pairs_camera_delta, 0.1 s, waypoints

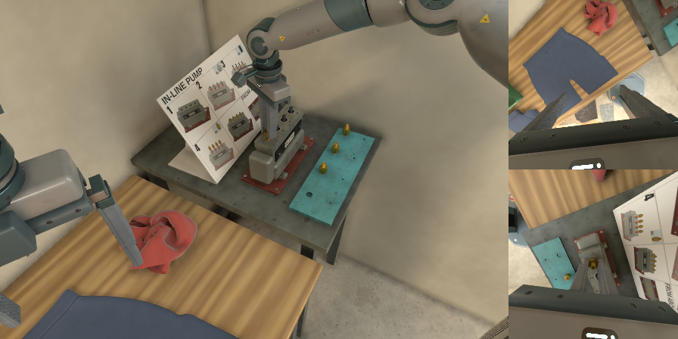R 40 -105 899, 5 69 72, -52 -60 61, 21. L -209 131 385, 5 69 72, 87 -39 31, 128. Base. Camera 752, -5 -69 -72

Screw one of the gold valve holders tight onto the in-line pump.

R: position x=+0 y=+1 z=+0 rotation rx=+1.3 ry=+18.3 rz=+19.1 grip=+10 | L: position x=+0 y=+0 z=+0 rotation rx=+0.0 ry=+0.0 rz=+0.0 | base forward=+0 left=+0 turn_left=+0.0
